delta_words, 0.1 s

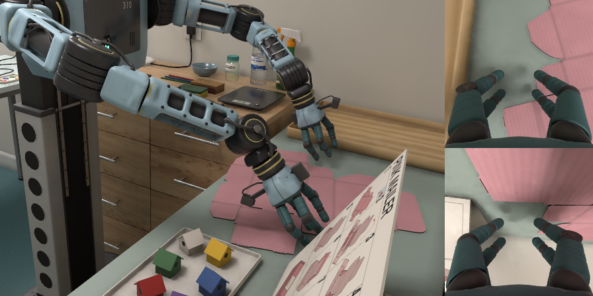R 201 469 740, 63 74 -24, 28 7 96, 46, tips 19 -31 131, 19 31 131, -19 31 131, -19 -31 131. L 305 470 1140, 48 86 -16, -44 8 -90, 46, tips 19 31 131, 19 -31 131, -19 -31 131, -19 31 131. Base. Camera 1313, 2 39 92, 100 -5 0

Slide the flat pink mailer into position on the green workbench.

R down 2 open 1t500500499i500501500m500501500r500499500 L down 3 away 1 open 1t500500499i500499500m500499500r500501500 B500500500
